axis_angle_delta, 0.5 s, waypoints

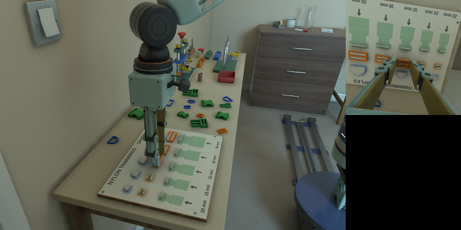R 808 612 54, 0 0 -100, -1 100 0, 40. Camera 605 1148 484, 24 -84 -48, -96 -28 1

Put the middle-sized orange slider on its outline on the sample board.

position: -0.1 -0.1 -1.9; rotation: -0.02 -0.19 0.98 0.1; gripper: 3.4
